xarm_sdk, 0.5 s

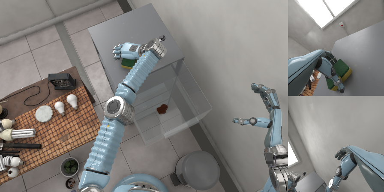R 548 -212 1188, 27 82 -50, 96 -23 14, 108, tips 16 23 126, 25 155 127, 7 155 127, -11 156 122, -28 156 103. L 729 286 911, -1 -11 -99, -13 -99 11, 90, tips 16 -35 127, 25 -142 127, 6 -142 127, -11 -142 122, -28 -145 106. Camera 229 39 1899, 31 11 -94, 32 -95 0
right.set_servo_cartesian([547.6, -211.9, 1187.7, 164.1, -58.9, 90.0])
right.set_gripper_position(850)
right.move_thumb(16.1, 22.8, 126.3)
right.move_index(24.9, 155.3, 127.3)
right.move_middle(6.5, 155.1, 127.3)
right.move_ring(-11.4, 155.8, 122.5)
right.move_little(-28.0, 155.9, 103.0)
left.set_servo_cartesian([729.3, 286.4, 911.0, 173.9, -0.1, -7.6])
left.set_gripper_position(709)
left.move_thumb(16.1, -35.2, 127.0)
left.move_index(24.8, -141.7, 127.1)
left.move_middle(6.3, -141.8, 127.0)
left.move_ring(-11.3, -142.2, 122.2)
left.move_little(-27.7, -145.3, 105.8)

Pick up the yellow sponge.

right.set_servo_cartesian([547.5, -211.7, 1187.7, 164.1, -58.9, 90.1])
left.set_servo_cartesian([729.7, 286.6, 909.0, 174.1, -0.3, -7.6])
left.set_gripper_position(642)
left.move_thumb(16.0, -38.6, 127.4)
left.move_index(24.8, -133.9, 127.8)
left.move_middle(6.3, -134.3, 127.3)
left.move_ring(-11.3, -136.0, 122.2)
left.move_little(-27.7, -138.3, 105.8)
